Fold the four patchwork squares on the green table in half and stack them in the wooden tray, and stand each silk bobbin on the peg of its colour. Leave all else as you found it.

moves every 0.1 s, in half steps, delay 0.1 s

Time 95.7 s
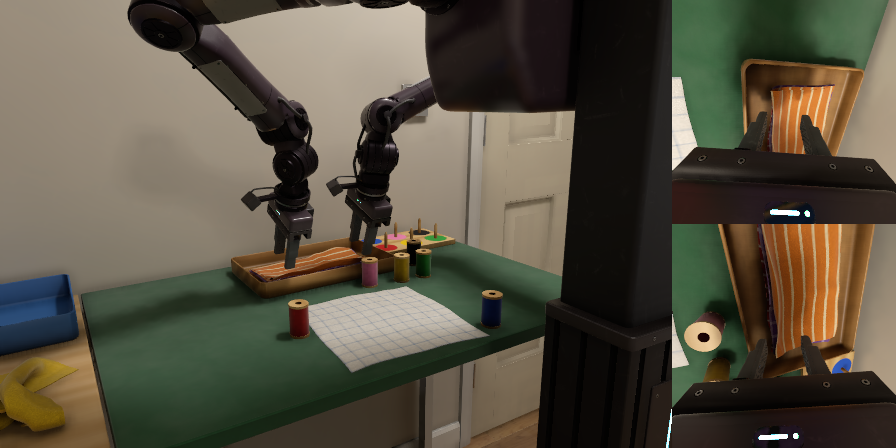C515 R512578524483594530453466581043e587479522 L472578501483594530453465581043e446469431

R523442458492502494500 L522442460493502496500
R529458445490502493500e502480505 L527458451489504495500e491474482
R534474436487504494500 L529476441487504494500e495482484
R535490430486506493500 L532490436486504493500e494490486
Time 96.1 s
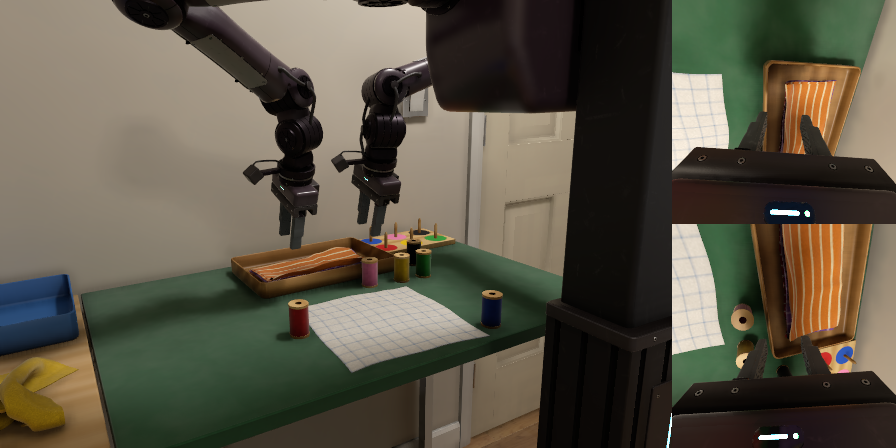C515 R517569512488596523454474585043e589475524 L477569490487596524454473584043e444463426

R536498428487504494500e492492498 L535498435486504493500
R536502428487504494500e487488496 L533504434487504494500
R536504428487504494500e483486494 L533506434487504494500
R537506427488504492500e481490493 L533506434487504494500
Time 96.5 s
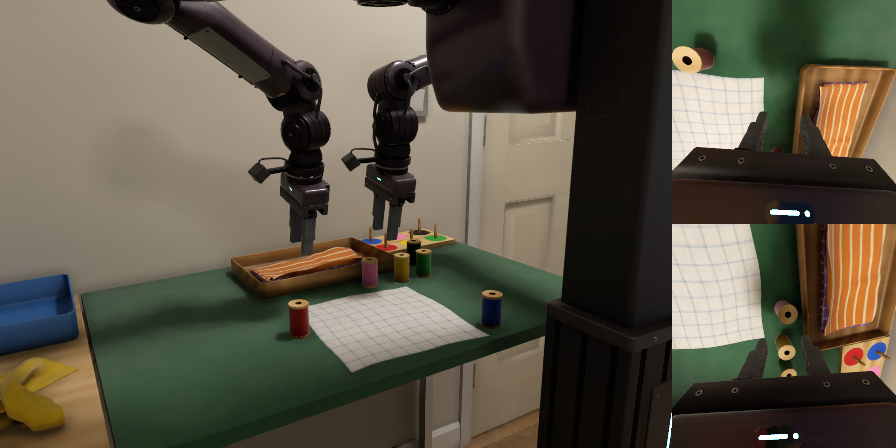C515 R525569497493599514456484588043e587473523 L484570476493599515455484588043e443463422

R536506428487504494500e487502494 L535508435489504495500
R537508429489504495500e496526494 L535510435489504495500
R537512431489504495500 L535512435489504495500
R536518433491502496500 L533518438491502496500e502522487
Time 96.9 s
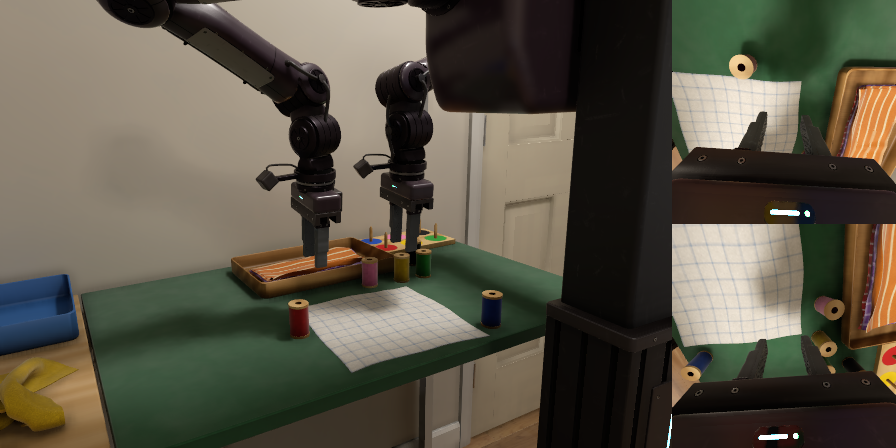C515 R532572481498600506458493591043e585476522 L491572462497600507458493590043e442465419

R534530436491502496500 L532530440490502497500e499536488
R530542444493502496500 L529542445492502498500
R525552454494500499500 L524552456495500497500
R521562466 L520562470
